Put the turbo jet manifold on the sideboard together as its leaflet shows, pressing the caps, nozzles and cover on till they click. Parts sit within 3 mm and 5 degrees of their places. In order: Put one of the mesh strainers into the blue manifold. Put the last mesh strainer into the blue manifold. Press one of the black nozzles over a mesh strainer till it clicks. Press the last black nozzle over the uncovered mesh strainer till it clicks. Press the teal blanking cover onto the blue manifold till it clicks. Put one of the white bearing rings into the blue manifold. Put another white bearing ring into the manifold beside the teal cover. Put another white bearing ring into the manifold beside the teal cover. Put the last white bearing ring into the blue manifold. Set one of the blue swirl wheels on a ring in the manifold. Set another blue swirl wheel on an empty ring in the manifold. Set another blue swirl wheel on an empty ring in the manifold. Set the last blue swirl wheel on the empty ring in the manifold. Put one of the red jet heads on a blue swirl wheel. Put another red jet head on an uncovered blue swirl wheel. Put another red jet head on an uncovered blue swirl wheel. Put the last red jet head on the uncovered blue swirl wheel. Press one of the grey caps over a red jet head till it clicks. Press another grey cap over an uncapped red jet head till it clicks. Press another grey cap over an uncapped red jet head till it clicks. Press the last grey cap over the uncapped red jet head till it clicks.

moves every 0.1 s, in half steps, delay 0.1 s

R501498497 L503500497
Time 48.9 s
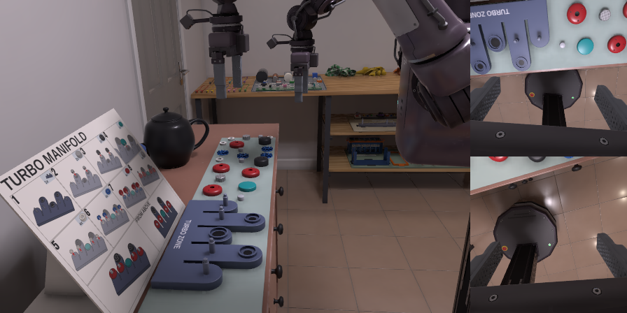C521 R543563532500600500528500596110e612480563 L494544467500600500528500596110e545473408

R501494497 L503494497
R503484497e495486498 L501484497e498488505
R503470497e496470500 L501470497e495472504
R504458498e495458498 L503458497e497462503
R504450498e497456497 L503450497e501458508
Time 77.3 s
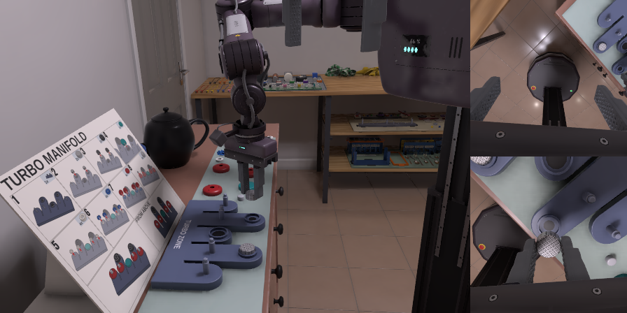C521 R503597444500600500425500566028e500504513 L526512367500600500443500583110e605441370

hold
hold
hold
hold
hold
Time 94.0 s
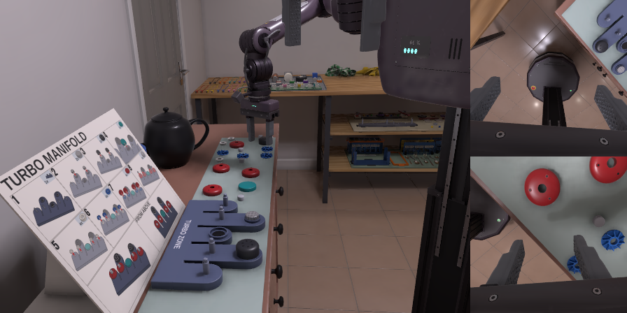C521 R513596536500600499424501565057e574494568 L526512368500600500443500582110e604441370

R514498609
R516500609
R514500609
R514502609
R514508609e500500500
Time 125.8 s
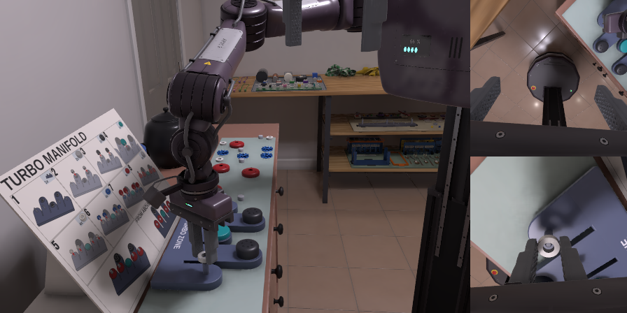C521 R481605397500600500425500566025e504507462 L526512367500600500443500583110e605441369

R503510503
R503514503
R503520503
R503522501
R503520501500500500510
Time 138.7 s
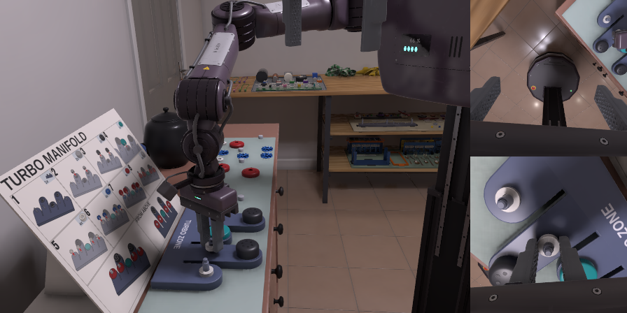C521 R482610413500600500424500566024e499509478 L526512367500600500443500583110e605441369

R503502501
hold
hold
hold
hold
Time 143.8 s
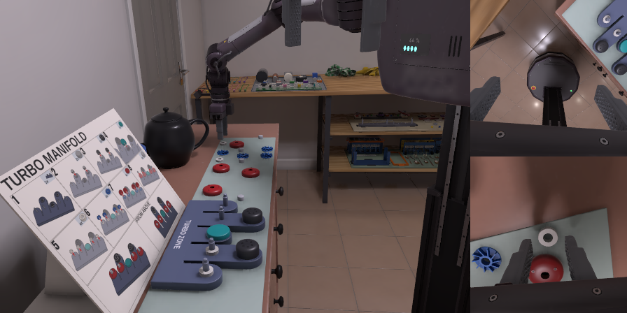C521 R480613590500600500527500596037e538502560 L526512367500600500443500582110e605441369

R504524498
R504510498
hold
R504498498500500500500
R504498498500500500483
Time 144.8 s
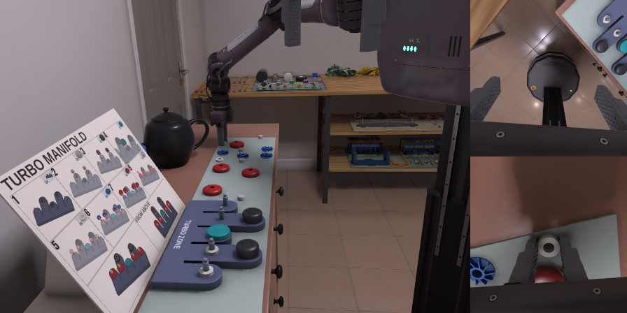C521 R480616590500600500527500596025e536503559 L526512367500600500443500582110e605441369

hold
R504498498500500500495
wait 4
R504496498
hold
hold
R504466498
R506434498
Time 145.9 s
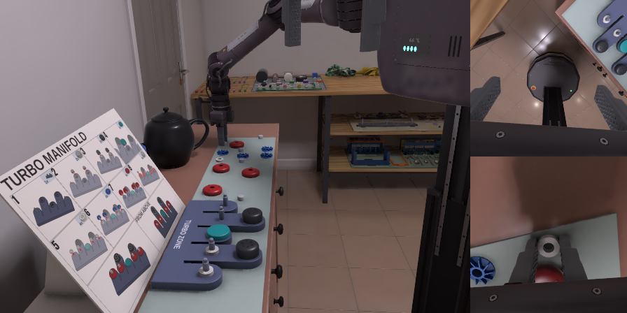C521 R481616590500600500527500596025e536503559 L526512367500600500443500582110e605441369

R517418489500494500500
R531416476500486500500
R554440458500480500500e576482524
R572470439499478498500e586486522
R571490422499478498500
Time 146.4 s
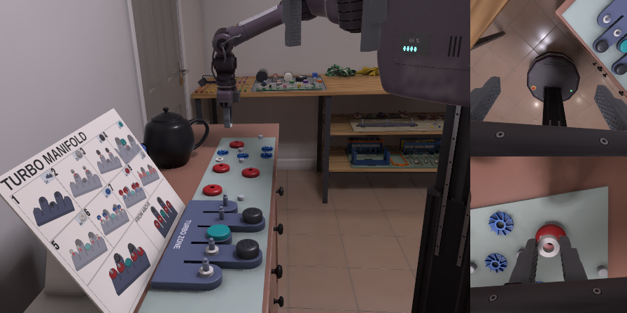C521 R491597581500600500514500599025e558497567 L526512367500600500443500583110e605441369

R560496411499480498500
R539498403500480500500
R523500395498478501500
R511500393497478499500e489506500
R505500394499478498500e476512499
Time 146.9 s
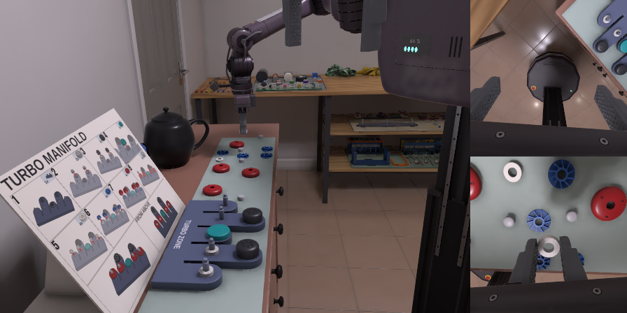C521 R500597557500600500496500600025e566495568 L526512367500600500443500582110e604441369

R499498394500480500500e462510497
R494498394500480500500e452512494
R490498394500478500500e440512491
R490498395500478500500e433516485
R488498394498478501500
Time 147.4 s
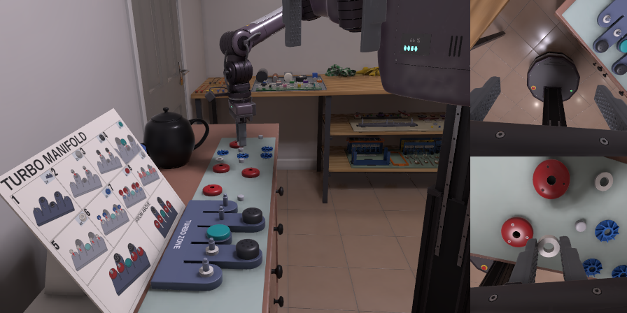C521 R497597525500600500474500596025e552499565 L526512367500600500443500583110e604441369

R490500394498478501500
R489498396500480500500
R489496396500480500500
R488498394500478500500
R488498394500478500500
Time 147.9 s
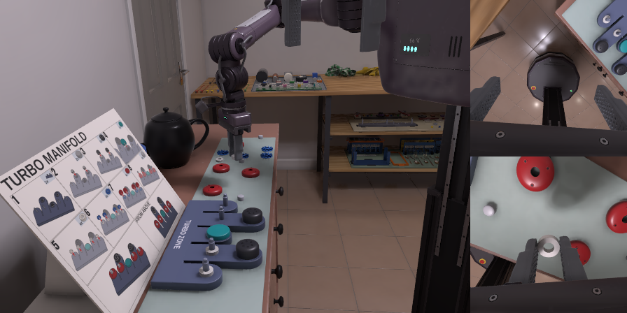C521 R494597499500600500456500590025e534502558 L526512367500600500444500583110e605441369

R488498394498480501500
R489498396498480501500
R489498396500478500500
R489498396500478500500e433508409
R490498395500480500500e440500406
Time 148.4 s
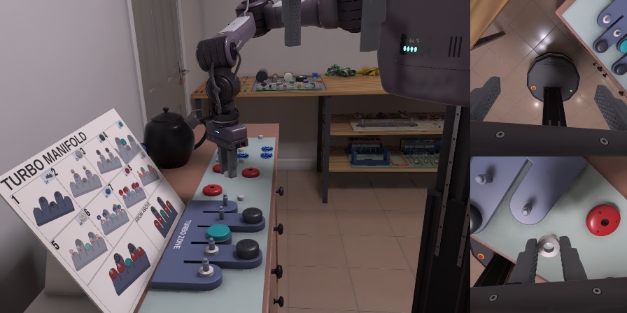C521 R489597469500600500439500579025e512506539 L526512367500600500443500583110e605441369

R489500396500480500500e448496398
R491510413501478502500e462498412 Le493500503
R494520435499480503500e476504432
R499526468498488501500
R501524491
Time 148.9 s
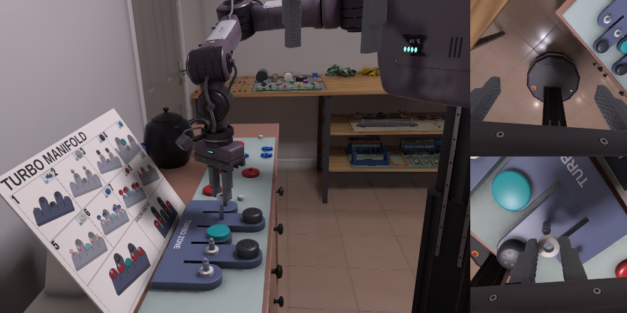C521 R486600446500600500425500566025e500506515 L526512367500600500443500582110e605441369

R503518503
hold
hold
hold
R501500497
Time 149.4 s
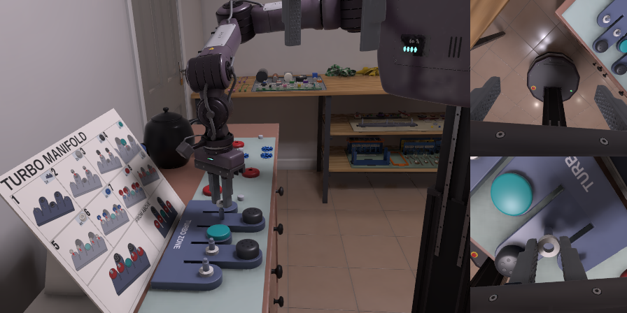C521 R486603446500600500425500566025e500508514 L526512367500600500444500583110e605441369

R500502496
R501506497
R502508499
R502508499
R502510499
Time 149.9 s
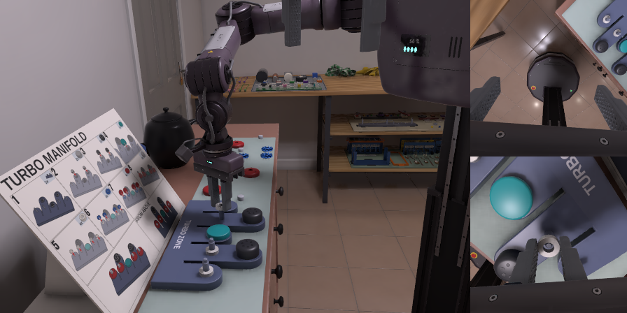C521 R486606445500600500425500566025e500509513 L526512367500600500443500582110e605441369

R504516500
R504520500
R503520501
R502520499500500500510
R504512498500500500509
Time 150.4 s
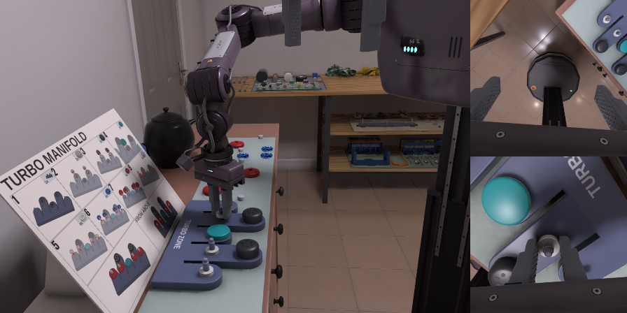C521 R486611446500600500425500566025e500511512 L526512367500600500443500583110e605441369

hold
hold
R502498499
hold
hold
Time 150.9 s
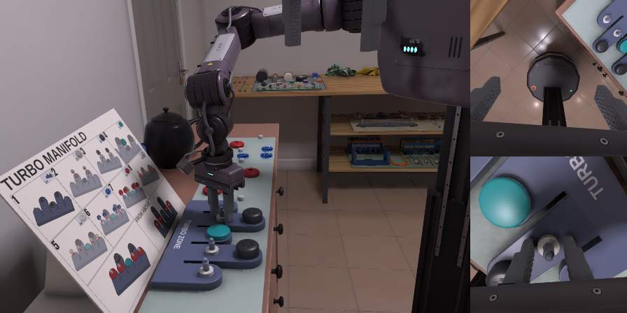C521 R486612445500600500425500566034e500512511 L526512367500600500443500582110e605441369

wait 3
R504470500
R504442505501502502500
R501432528501516502500
R500436556500530500500e516474552
R499456581499534498500e525478570
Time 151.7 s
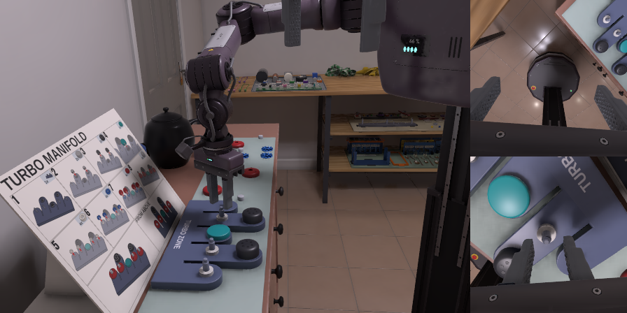C521 R485600450499600500430500572034e502507520 L526512367500600500443500582110e605440369

R499478594500536500503e535488577
R497492601500536500500e541496576
R497496599500536500500
R498498598502536499500
R498498598502536499500
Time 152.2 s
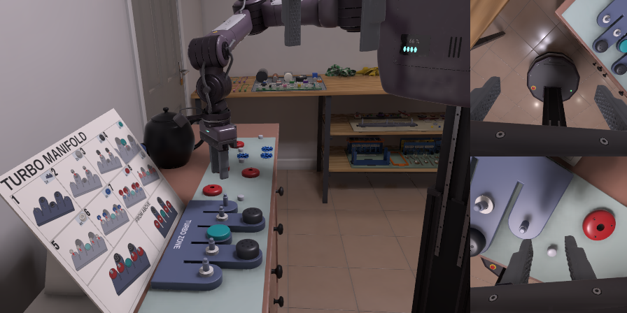C521 R484596473500600500456500590037e512504538 L526512368500600500444500583110e605441370

R498498598500536500500
R497498599500536500500
R497498599500534500500
R497500599500536500500
R497500599500536500500
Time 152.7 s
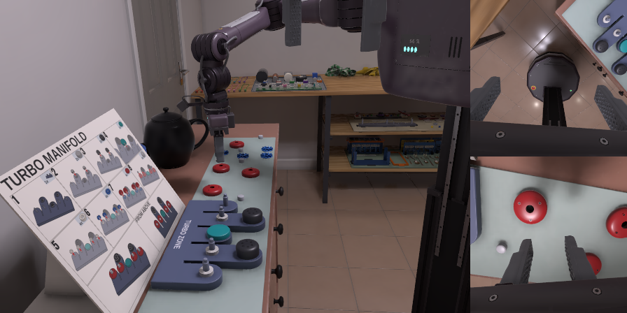C521 R483596501500600500489500599037e528503554 L526512367500600500443500582110e605441369

R497498599501536502500
R498498598501536502500
R498500598502536499500e538502519 Le492502501
R498506598502534499500
R497516595500534500500
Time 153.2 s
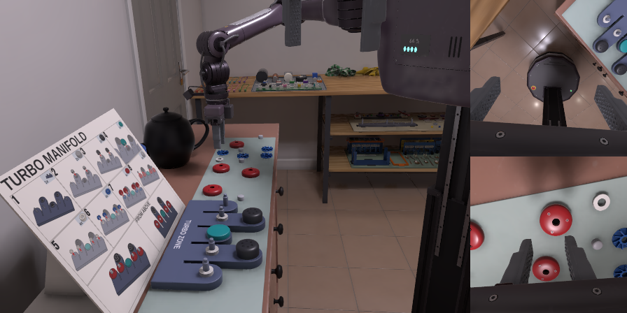C521 R482596529500600500524500597037e543502562 L526512367500600500443500583110e605441369

R499532579500536500500
R498542557501534502500
R500542530501522502500
R502532510
R504516498
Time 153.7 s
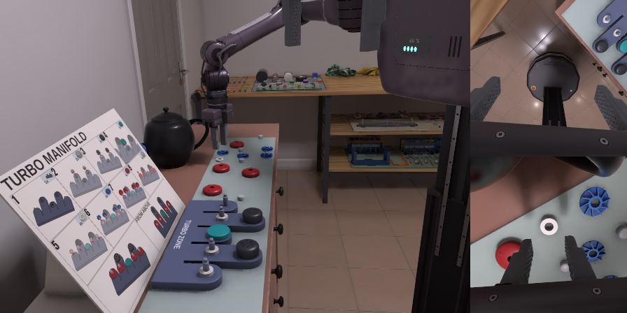C521 R480606548500600500551500586037e544502563 L526512368500600500443500583110e605441369

hold
hold
R503498501500500500500
R503498501
R504502498
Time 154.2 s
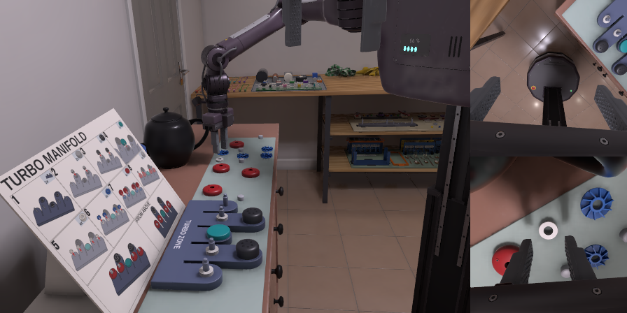C521 R480608548500600500552500586037e544502563 L526512367500600500443500582110e605441369

R504520498
R504536498
R502536499
R502526499
R504512500
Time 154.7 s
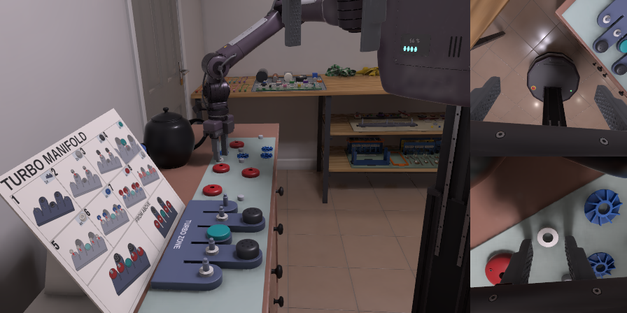C521 R480614548500600500551500586037e541502561 L526512367500600500443500582110e605441369

hold
hold
R502498499500500500483
hold
hold
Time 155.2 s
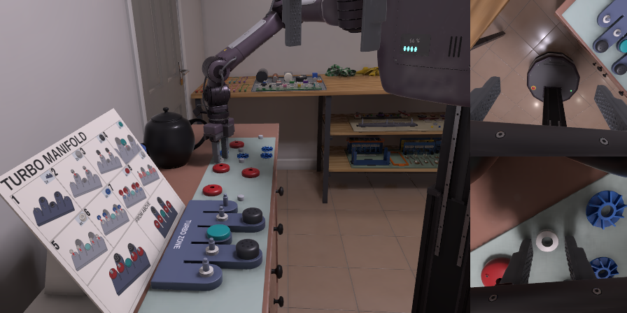C521 R481616548500600500551500586037e540502561 L526512367500600500443500582110e605441369

hold
hold
hold
hold
hold
R504476498
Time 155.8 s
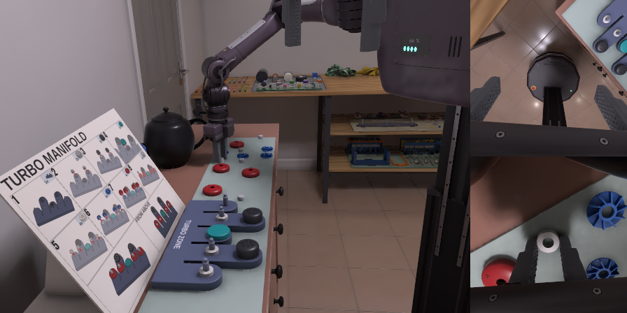C521 R481616548500600500551500586025e540502561 L526512367500600500443500583110e605441369

R503452497500498500500
R505434487500488500500e523502512
R507428471500478500500
R509438449500470500500
R510456431502466499500
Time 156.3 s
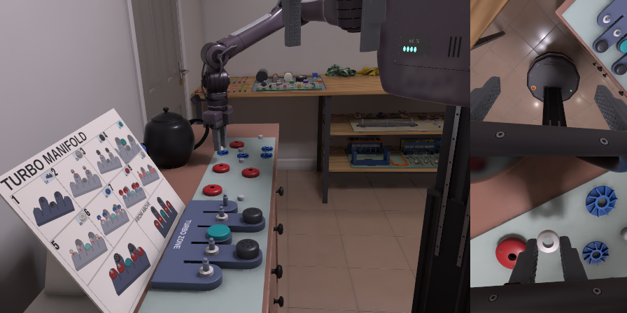C521 R481603545500600500544501590025e546502563 L526512367500600500443500583110e605441369

R509474418502464499500
R509486414500462500500
R511492413498462501500
R513496414500464500500
R513498414500464500500
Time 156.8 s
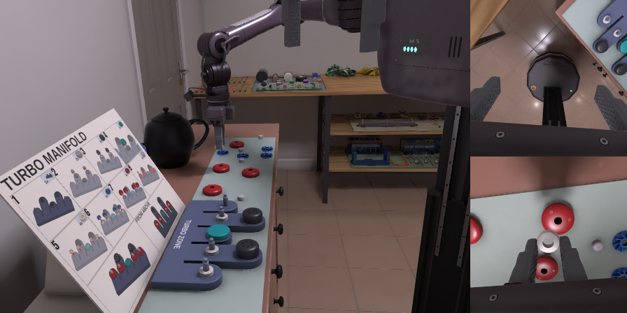C521 R483597520500600500507500600025e538502560 L526512367501600500443500583110e605441369

R512498415500464500500
R512498415500464500500
R511498413497464499500
R511498413497464499500
R512498415500464500500
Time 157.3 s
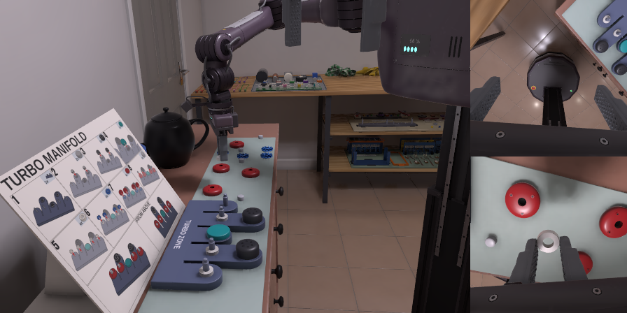C521 R485597499500600500476500597025e528503554 L526512367500600500443500583110e605441369

R512500415501464502500
R512500415500462500500e443502444
R513504414500462500500e443498437
R511508417498464501500e451504436
R509514433500464500500
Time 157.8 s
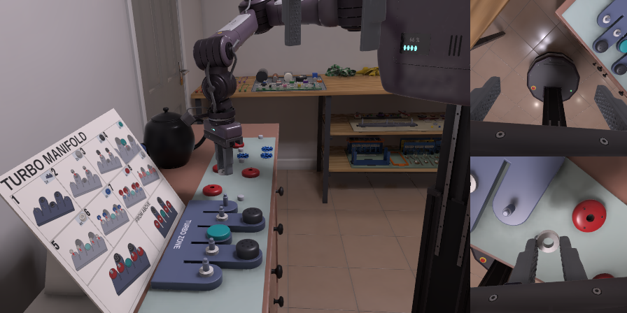C521 R488598473500600500440500580025e511505536 L526512367500600500444500583110e605441369

R508518451500466500500
R506522473500478500500
R506520489498490501500
R503510497
R503502501
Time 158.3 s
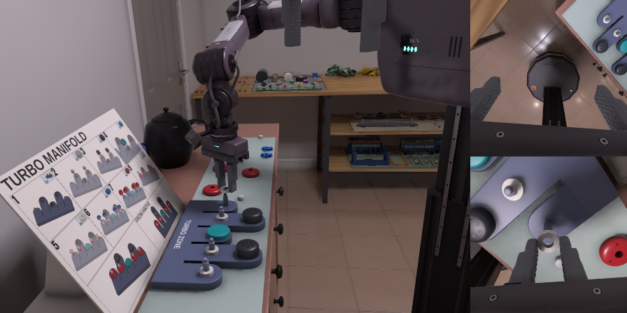C521 R489603463500600500424500566025e507507530 L526512367500600500444500583110e605441369

hold
hold
R501500497
R500502496
R500506496
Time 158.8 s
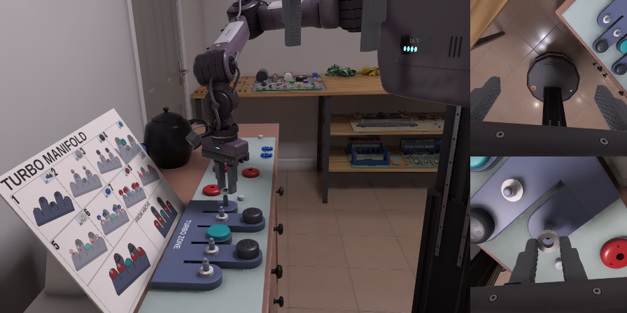C521 R489604463500600500425500566025e507507530 L526512367500600500443500582110e605441369

R502508499
R504508500
R504510498
R502514499
R502520499
